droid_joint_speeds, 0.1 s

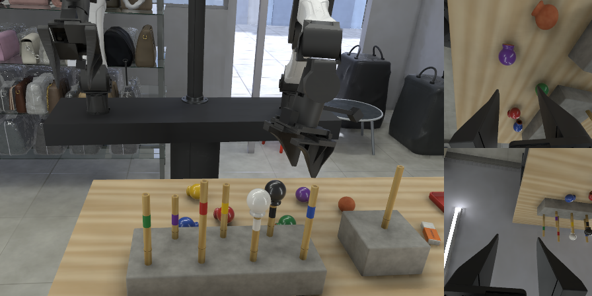R joints 0 -28 127 27 90 0, 379 -300 1030, 80 0 -60, 1 100 0, 58. L joints 16 49 52 68 80 -53, 532 165 897, 12 -22 -97, 94 34 4, 58. Camera 1199 -141 1252, -89 18 -41, 17 98 5

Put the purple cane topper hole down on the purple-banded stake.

[0.00, 0.00, 0.00, 0.00, 0.00, 0.00, 0.22, 0.00, 0.03, 0.13, -0.01, 0.10, -0.21, 0.23]
